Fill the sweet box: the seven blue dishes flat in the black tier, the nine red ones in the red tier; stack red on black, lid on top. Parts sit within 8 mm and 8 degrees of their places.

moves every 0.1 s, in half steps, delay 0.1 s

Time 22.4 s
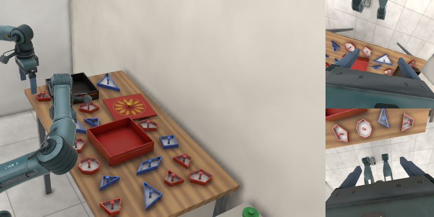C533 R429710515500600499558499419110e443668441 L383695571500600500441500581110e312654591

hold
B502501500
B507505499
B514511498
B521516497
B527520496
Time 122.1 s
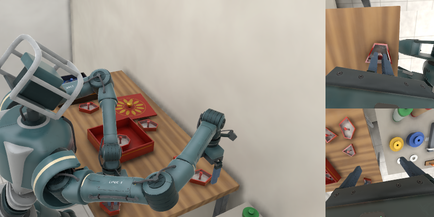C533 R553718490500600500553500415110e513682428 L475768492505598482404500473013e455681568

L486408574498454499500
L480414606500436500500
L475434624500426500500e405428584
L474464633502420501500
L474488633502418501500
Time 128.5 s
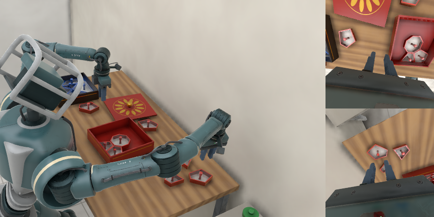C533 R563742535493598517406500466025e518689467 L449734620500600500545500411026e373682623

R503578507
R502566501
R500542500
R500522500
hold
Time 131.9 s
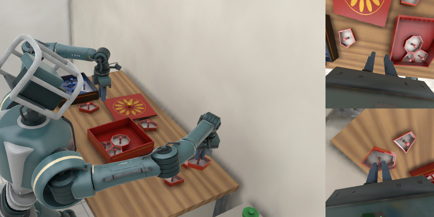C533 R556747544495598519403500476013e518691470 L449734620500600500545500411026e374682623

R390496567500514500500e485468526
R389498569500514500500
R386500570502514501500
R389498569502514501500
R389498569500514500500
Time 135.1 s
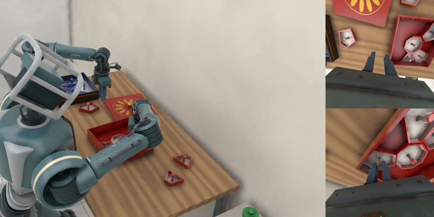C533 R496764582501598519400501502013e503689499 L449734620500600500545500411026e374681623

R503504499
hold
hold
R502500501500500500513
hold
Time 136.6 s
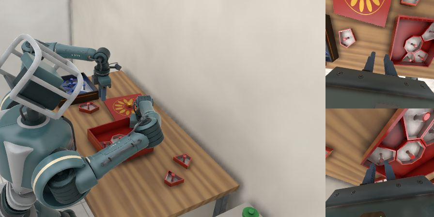C533 R499757582502598520400500505026e504686497 L449734620500600500545500411026e374681623

R604500460499544502500
R613500454500548500500
R619500453500550500500e518502469
R616502453500550500500e514506478
R609500456500546500500e511508483
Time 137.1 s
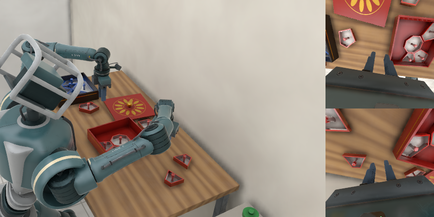C533 R526756571508598517410500544026e510686488 L449734620500600500545500411026e374681623

R596500462500540500500
R565500473500528500500
R536502485500516500500
R515510495
R503518499
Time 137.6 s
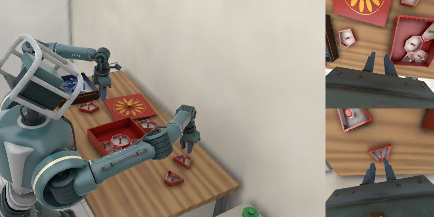C533 R547756563513598514428499570026e512689486 L449734620500600500545500411026e374681623

R500520500498500499500
R500518500
R499510502
R500504500
hold
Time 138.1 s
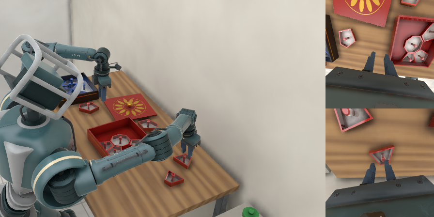C533 R548760562513598514429500570026e512691487 L449734620500600500545500411026e374681623

hold
R499500502
R497500505
R495502508
R494504513
R494514513
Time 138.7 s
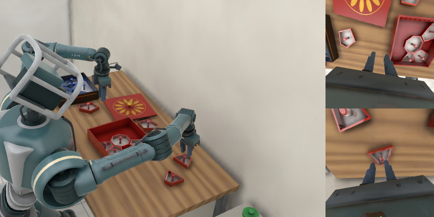C533 R547761564513598514429500570026e511691488 L449734620500600500545500411026e374681623

R495524508
R498528503
R499528502
R500520500
R502510501
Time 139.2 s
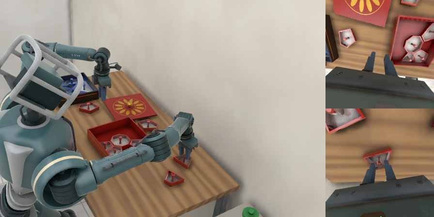C533 R546767565513598514429500570026e511695490 L449734620500600500545500411026e374681623

R500504500
hold
hold
R500500500500500500474
hold
R500500500
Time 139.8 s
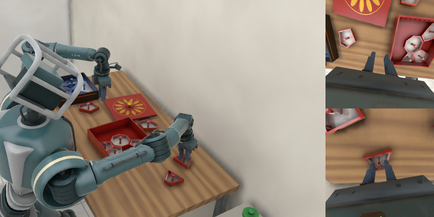C533 R546768565513598514429500570025e511696490 L449734620500600500545500411026e374681623

hold
hold
hold
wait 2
R497486501500498500500
R490468501500492500500
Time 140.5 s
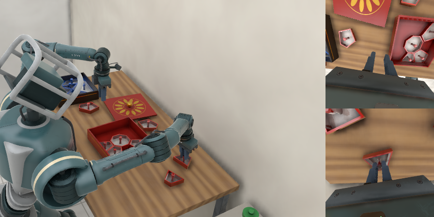C533 R546768565513598514428500570012e511696490 L449734620500600500545500411026e374682623

R465436503502478501500
R435412508502460501500
R405414510500442500500
R385432512500428500500
R378460512500424500500
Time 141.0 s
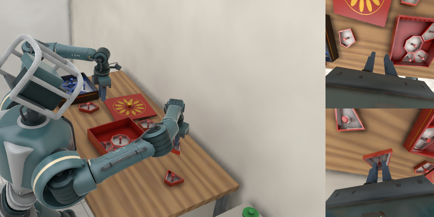C533 R529750567507598518408500540012e511684485 L449734620500600500545500411026e374681623

R376484511500422500500e494482498
R376498511500422500500
R375500513502424501500
R389500510502432501500
R406500506500440500500
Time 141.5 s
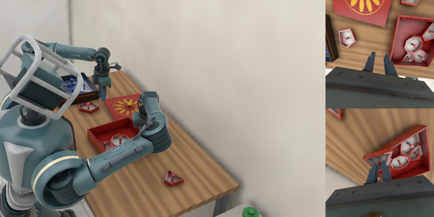C533 R496746570494598519405500469012e509680485 L449734620500600500545500411026e374682623

R438500503500460500500
R469502504499482502500
R489510502499494502500
R497518501
R500520500
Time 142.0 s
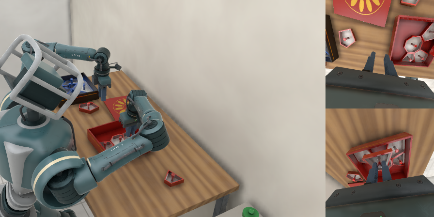C533 R484747571489598516416499446012e508682489 L449734620500600500545500411026e374682623

R500518500
R500512500
hold
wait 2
R501502498
R501510498
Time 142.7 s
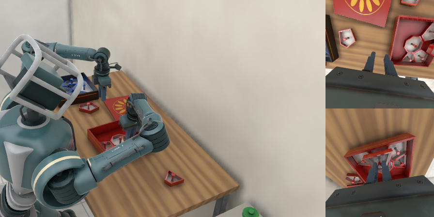C533 R484751571489598516416499446012e508683489 L449734620500600500545500411026e374682623

R501522498500498500500
R501534498
R501540498
R500542500
R500536500
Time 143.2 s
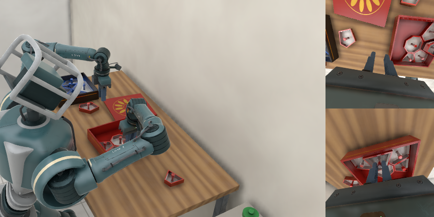C533 R484758570489598516416499445012e509687490 L449734620500600500545500411026e374682623

R500528500e500506504
R500518500
R498510499
R498506499
R500504500
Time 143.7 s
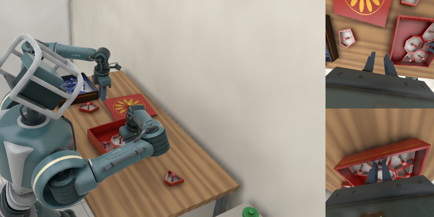C533 R484764570489598516416499445012e509689491 L449734620500600500545500411026e374681623

hold
hold
hold
R500500500500500500513
hold
hold
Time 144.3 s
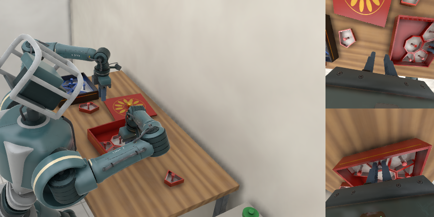C533 R484765570489598516416499445015e509690491 L449734620500600500545500411026e374681623

hold
hold
hold
R500486500
R501470498500502500500
R509458494500506500500
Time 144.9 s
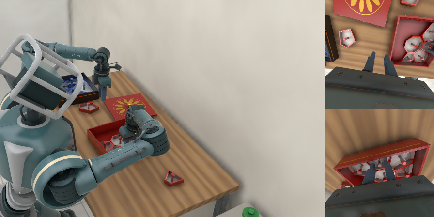C533 R484763570489598516416499445025e509689491 L449734620500600500545500411026e374681623

R520456484498514499500
R549472465495530497500
R577490447491548496500
R597500434489560498500
R605502425488568497500
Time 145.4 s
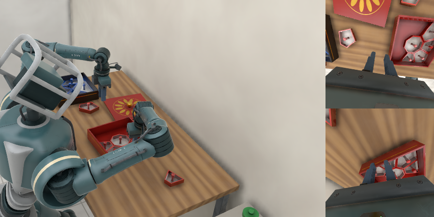C533 R497756561495599514404499471025e511683483 L449734620500600500545500411026e374681623

R609500420487570499500e512484444
R607500422487570501500e509488449
R601500427488566504500e508494458
R588502433488558504500
R564500453492542502500
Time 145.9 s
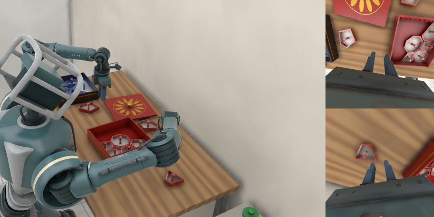C533 R526756541500600504406499534025e515680468 L449734620500600500545500411026e374682623

R536502473494524501500
R515510488497510501500
R505518496
R500520500
R499520502
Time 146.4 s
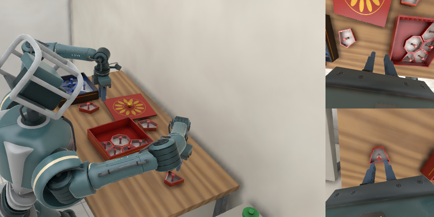C533 R533758535499600500413499549025e516681465 L449734620500600500545500411026e374681623

R499512502
hold
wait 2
R500500500
R501504498
R499508497
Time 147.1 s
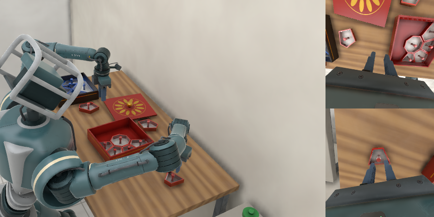C533 R533761535500600500413500549025e517682465 L449734620500600500545500411026e374681623

R499520494
R499532494
R500534496
R501526498
R500512500
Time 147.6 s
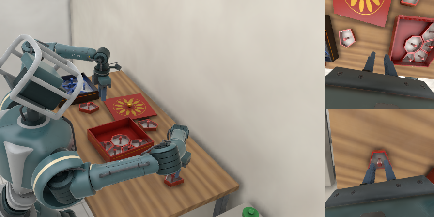C533 R533767534499600500413499549025e517685465 L449734620500600500545500411026e374681623

hold
hold
R500500500500500500474
hold
hold
hold
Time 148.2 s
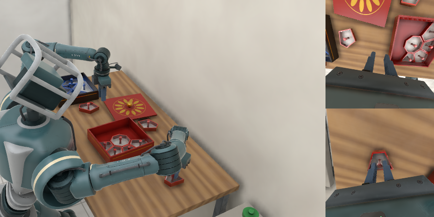C533 R533768534500600500413500549014e518686465 L449734620500600500545500411026e374681623

hold
hold
R499488497
R503470488500504500500
R515438462500514500500
R523414434500524500500
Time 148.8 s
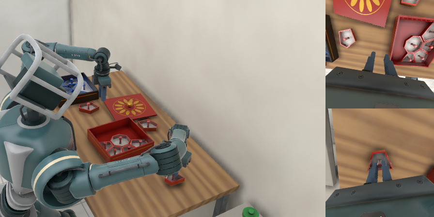C533 R533764532500600500414500551013e517684463 L449735620500600500545500411026e374681623

R529418414500530500500e488458416
R531440411500530500500e485468416
R522472436500522500500e492492442
R514496464498514499500e500508467
R505504484
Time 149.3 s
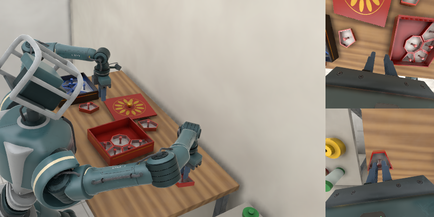C533 R540748513500600501429499570013e515676444 L449734620500600500545500411026e374682623

hold
R500500500500500500500
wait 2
B500502500
B500505500
B500508500
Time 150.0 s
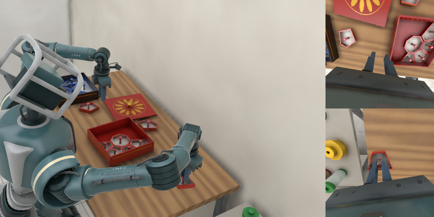C533 R541749512500600500430500571013e515677442 L449734620500600501545500411026e373681623

B500511500
B500515500
B500518500
B500520500
B500523499
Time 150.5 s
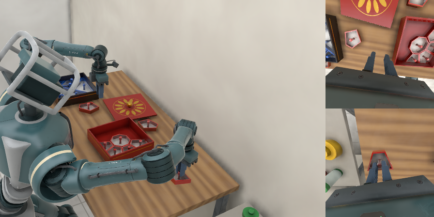C533 R536749519500600500430500571013e511677448 L445734627500600500545500411026e370681629

B501526499
B501528500
B500530500
B500532499
B500534499
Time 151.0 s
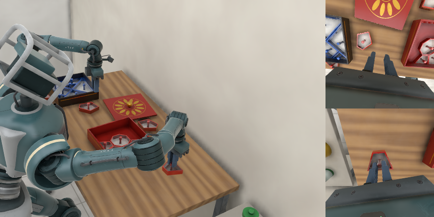C533 R529749531500600500430500571013e504677460 L437734640500600500544500410026e363681642

B500535500
B500537500
B500538500
B501539499
B501539499
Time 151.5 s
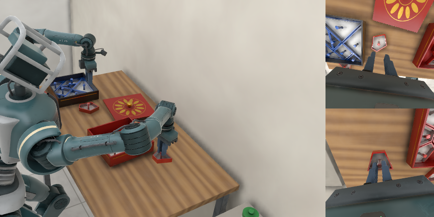C533 R518749548501600500430500571013e494677477 L427734657500600500544500410026e353681658

B500539499
B500539500
B500538500
B500537500
B500537499
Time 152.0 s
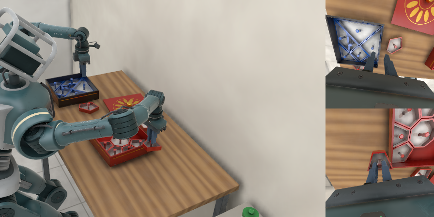C533 R507749566501600500430500571013e482677495 L416735675500600500544500410026e342681677

B501536499
B501534500
B500532500
B500530499
B500528499
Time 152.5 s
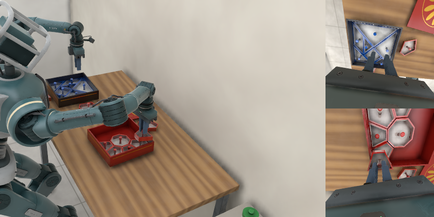C533 R498749582501600500430500571013e473677511 L407735691500600500544500410026e332681693

B500526500
B500523500
B500520500
B500518500
B500515500
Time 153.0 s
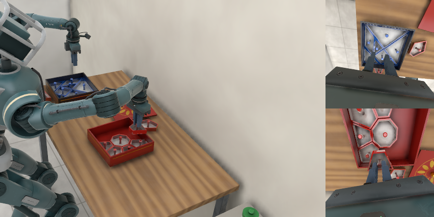C533 R491749593501600500430500572013e465677523 L400734702500600500544500410026e325681705

B500511500
B500508500
B500505500
hold
hold
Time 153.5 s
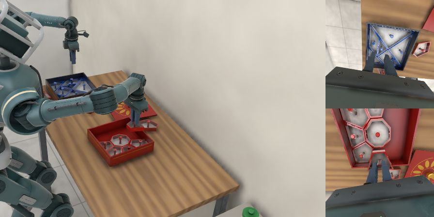C533 R489749597501600500430500572013e462677528 L398735706500600500544500410026e322681710

hold
hold
R502500501
R503504502503502499500
R505510503
R503524502
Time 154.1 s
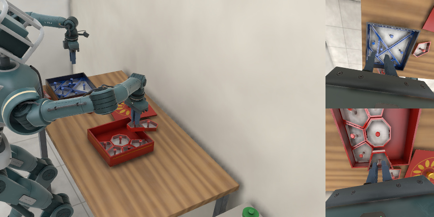C533 R489749597501600501431500572013e463678527 L398734706500600500544500410026e322681710

R503538502500502500500
R502548501
R500548500
R500542500
R500530500e508528495
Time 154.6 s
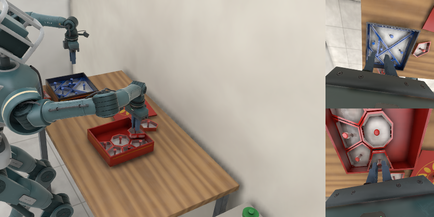C533 R490759598501600501431499573013e464682529 L398734706500600500544500410026e322681710

R504518498
R505512496
R503506499
R500504500
R500502500
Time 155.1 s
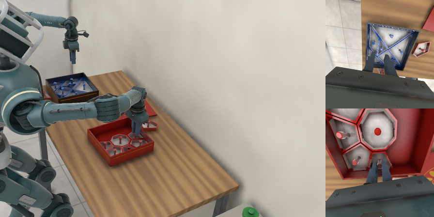C533 R490765597500600502431499573013e466686529 L398734706500600500544500410026e322681710

hold
hold
R500500500500500500513
hold
hold
hold
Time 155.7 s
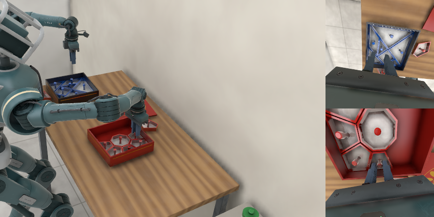C533 R490765597501600502431499573022e466687529 L398734706500600500544500410026e322681710

hold
hold
R500486500
R500472500
R500460500
R502458504
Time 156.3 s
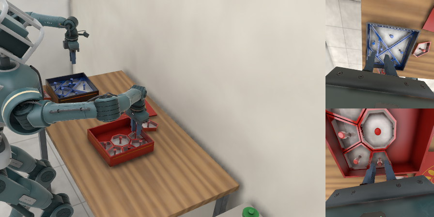C533 R490762597501600502431499573026e465685528 L398734706500600500544500410026e322681710

R511472524
R521490546500498500500
R537500573500496500500
R549500595499496502500
R550500600497496501500
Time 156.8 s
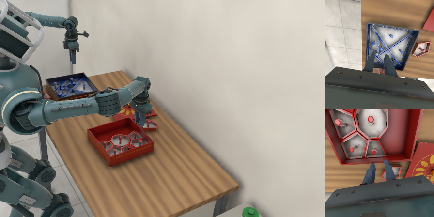C533 R495756607501600502430499572026e466685538 L398734706500600501544500410026e322681710

R546502593498496499500
R532502565
R517502537501498498500
R508508514
R505518503
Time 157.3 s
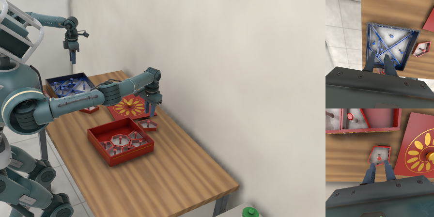C533 R505756627500600500428500570026e463692564 L398734706500600501544500410026e322681710

R502522501
R500520500
hold
hold
R500500500
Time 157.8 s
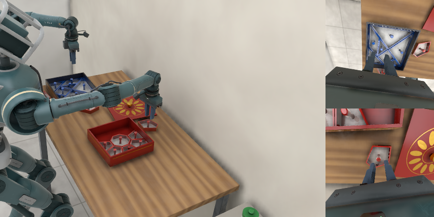C533 R505760628500600501428500569026e463695565 L398734706500600500544500410026e322681710

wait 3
R499502497
R497510493499500502500
R497518493
R498528496
R499532497
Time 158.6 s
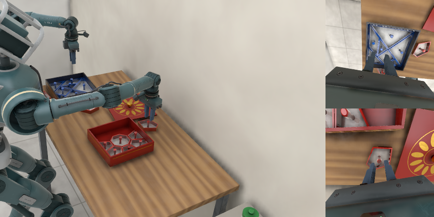C533 R505762627500600500428500569026e464695564 L398734706500600500544500410026e322681710

R499528497
R501514498
R500506500
hold
hold
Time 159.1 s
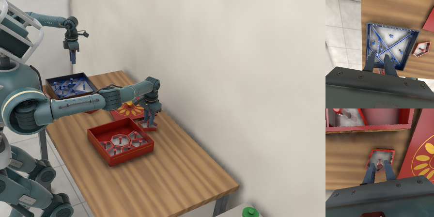C533 R504768626500600500428500569026e464698564 L398734706500600500544500410026e322681710

R500500500500500500474
hold
hold
hold
hold
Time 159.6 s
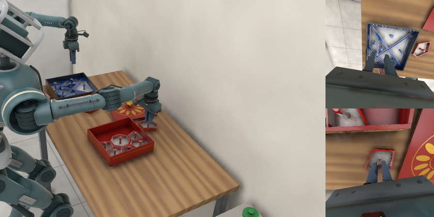C533 R504768626500600500428500569013e464698564 L398734706500600500544500410026e322681710

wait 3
R500486500
R497466498
R485432490500498500500
R468408480e500432455
R440414460500498500500e500424425
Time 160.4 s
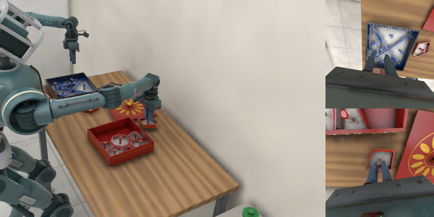C533 R503761626500600500428500569013e464694562 L398735706500600500544500410026e322681710

R415436444500496500500e499434405
R401462433500496500500e494448397
R391486426500496500500e492466400
R383498424499494502500e487476404
R384500425501494503500e483482414
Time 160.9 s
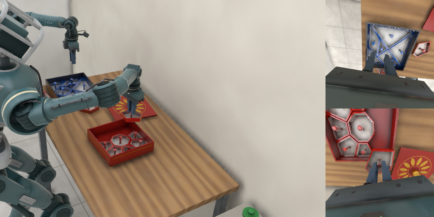C533 R480746610502600501426501567013e463677537 L398734706500600500544500410026e322681710

R389502428499496502500
R401502433499496502500
R427502451
R459502472
R483508489
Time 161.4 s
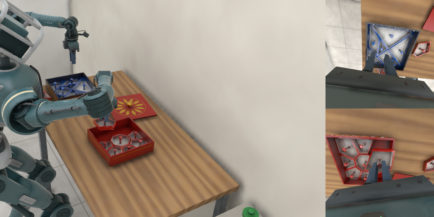C533 R454746592501600501423500564013e459675517 L398734706500600500544500410026e322681710

R495516497
R498520499
R500520500
R500512500
hold
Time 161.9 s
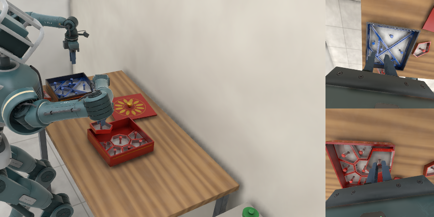C533 R451750590500600500423500564013e460676517 L398734706500600500544500410026e322681710

R500500500
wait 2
R499502502
R499508502
R497520501e501500506
R497532501
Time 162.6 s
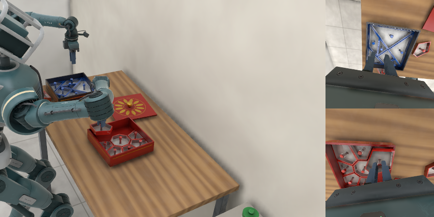C533 R451752590500600501423500564013e460677517 L398734706500600500544500410026e322681710

R500538500
R500542500
R500538500
R500528500
R500520496
